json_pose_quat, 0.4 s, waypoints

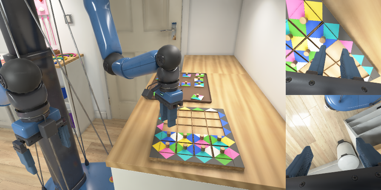R 258 -240 84, 0 0 -100, 0 100 0, 94. L 470 72 62, 0 0 -100, -83 55 0, 33. Base. Camera 672 -436 430, -46 77 -44, 87 48 -5
{"right": {"position": [0.258, -0.240, 0.084], "rotation": [0.000, 0.000, -1.000, 0.000], "gripper": 0.094}, "left": {"position": [0.470, 0.072, 0.062], "rotation": [0.000, -0.473, 0.881, 0.001], "gripper": 0.033}, "base": [0.000, 0.000, 0.000]}

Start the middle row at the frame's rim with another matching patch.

{"right": {"position": [0.258, -0.239, 0.084]}, "left": {"position": [0.398, 0.214, 0.063], "rotation": [0.000, -0.580, 0.815, 0.003]}}
